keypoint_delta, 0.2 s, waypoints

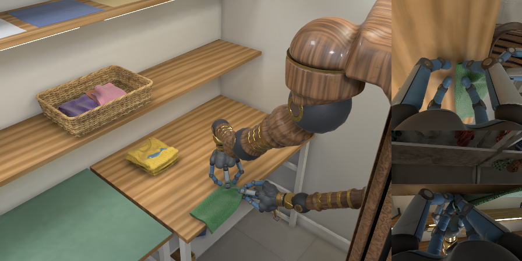R 178 1172 1256, -77 31 56, -59 -67 -44, 16, tips 0 -25 176, 10 -5 183, -4 11 179, -12 -3 178. L 114 1173 1337, 11 99 -10, 99 -10 3, 44, tips 0 32 179, 31 0 178, 0 -32 179, -31 0 178. Base. Camera 1196, -2 55 83, 100 3 0

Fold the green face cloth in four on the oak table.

R500500500491490494509510506t500507496i469505482m504478486r520503488 L501500499494501499505500500t500496500i496500500m500504500r504500500
